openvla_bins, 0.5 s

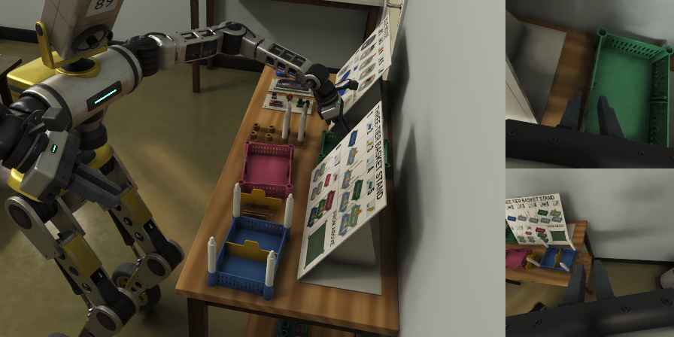R -216 40 782, 73 49 47, 10 61 -79, 15. L 290 -112 1604, 50 75 44, -19 59 -79, 26. Base. Camera 920, 4 -80 -60

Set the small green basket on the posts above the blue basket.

128 128 128 128 128 128 34 128 144 140 128 128 128 60 128 128 128
